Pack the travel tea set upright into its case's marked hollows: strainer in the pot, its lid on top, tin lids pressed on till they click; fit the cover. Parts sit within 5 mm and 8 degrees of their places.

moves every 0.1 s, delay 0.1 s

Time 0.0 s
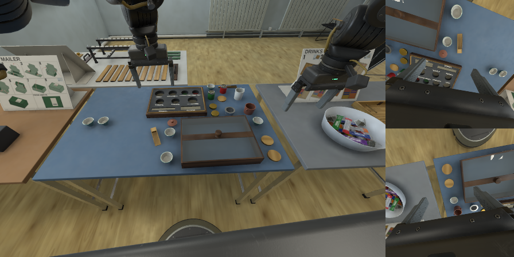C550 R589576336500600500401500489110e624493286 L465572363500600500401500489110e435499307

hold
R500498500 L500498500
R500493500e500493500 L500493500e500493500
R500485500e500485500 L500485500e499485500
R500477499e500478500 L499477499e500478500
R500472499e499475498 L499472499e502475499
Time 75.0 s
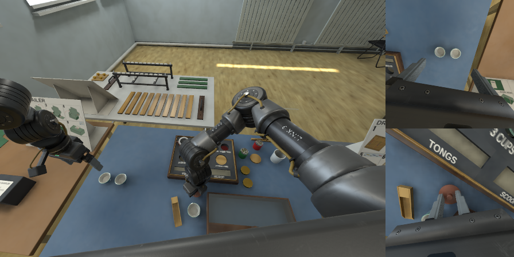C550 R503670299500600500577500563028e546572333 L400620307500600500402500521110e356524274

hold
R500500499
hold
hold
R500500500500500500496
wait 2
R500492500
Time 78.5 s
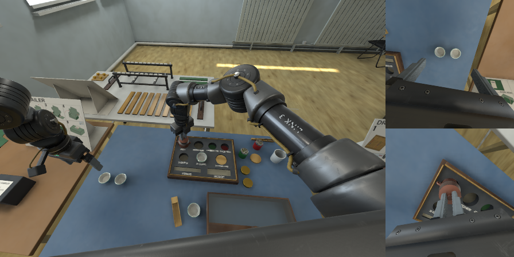C550 R487653362500600500577500564013e533556332 L400620307500600500402500521110e356524274

R500510500
R500508500
R500506499
hold
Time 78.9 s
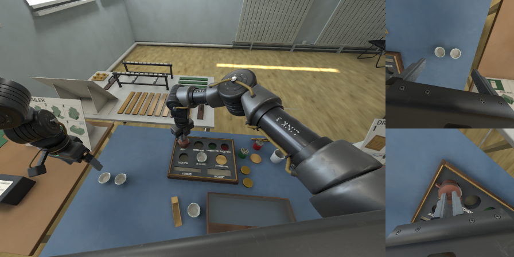C550 R487656362500600500577500564013e532559331 L400620307500600500402500521110e356524274

hold
hold
R500500500500500500510
R500500500500500500508
hold
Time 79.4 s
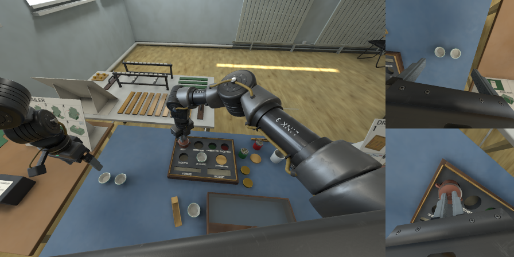C550 R486657362500600500577500564022e532559331 L400620307500600500402500521110e356524274

hold
R500498500
R501492500
R502484500
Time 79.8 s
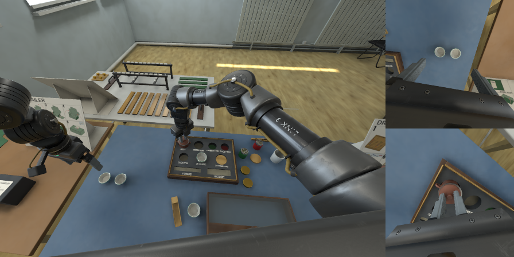C550 R487656362500600500577500564021e532558331 L400620307500600500402500521110e356524274

R507478499
R516476497500501500540
R533479493499501500540
R547484491499501500540
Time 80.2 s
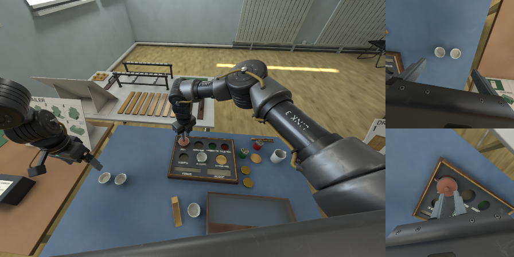C550 R493647361500600500577500563026e542551334 L400620307500600500402500521110e356524274

R557490489499501500540e560483509
R560494488500501500533
R561498487
R560500487
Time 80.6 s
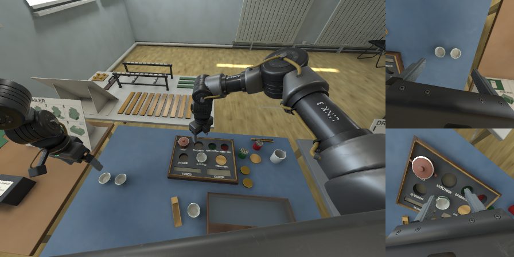C550 R515645356500600500578500563073e565546337 L400620307500600500402500521110e356524274

R560502487499501500500
R561504487
R561506488
R560507488500501499500
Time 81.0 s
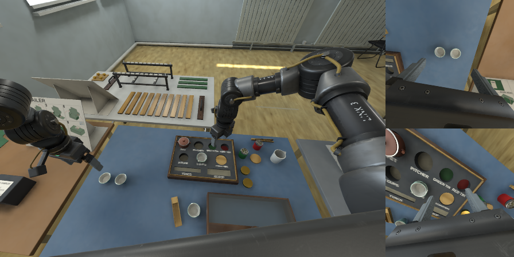C550 R539646351500600500579500562073e589546333 L400620307500600500402500521110e356524274

R559508488e551501482
R559510488500501500500e550500479
R558512488500501500500
R559514488
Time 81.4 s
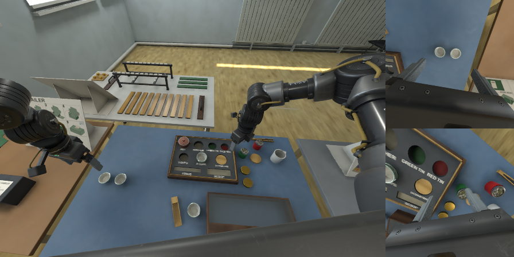C550 R562650346500600500579500561073e609546325 L400620307500600500402500521110e356524274

R557518488499501500500e545517472
R553521489e540519472
R541525491500501500500e528520479
R528526494
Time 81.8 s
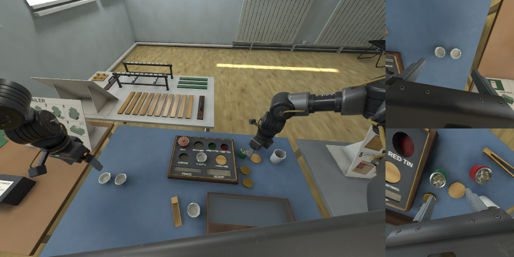C550 R582658342500600499580501560073e623553315 L400620307500600500402500521110e356524274

R513522497
R505515499
R501508501
R500503500
